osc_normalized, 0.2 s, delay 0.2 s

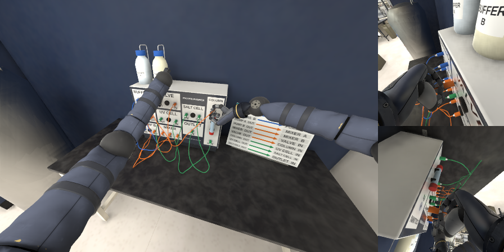R 701 -57 334, 62 78 10, -9 19 -98, 0, tips 17 36 107, 19 52 108, 7 44 65, -10 43 57, -22 41 52. L 777 241 313, 42 -5 -91, -12 -99 0, 0, tips 15 -37 107, 19 -52 108, 6 -45 63, -10 -43 56, -22 -42 51. Base. Head 4 34. Camera 137 7 624, 82 6 -56, 7 -100 0

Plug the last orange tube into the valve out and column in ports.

[0.025, -0.014, -0.020, 0.002, 0.007, 0.001, 1.00, 0.000, 0.000, 0.000, 0.000, 0.000, 0.000, 0.000, 0.000, 0.000, 0.000, 0.000, 0.000, 0.000, 0.000, 0.000, 0.009, -0.007, 0.003, 0.000, 0.000, 0.000, 1.00, 0.000, 0.000, 0.000, 0.000, 0.000, 0.000, 0.000, 0.000, 0.000, 0.000, 0.000, 0.000, 0.000, 0.000, 0.000, -0.002, 0.000, 0.002, 0.000, 0.000]
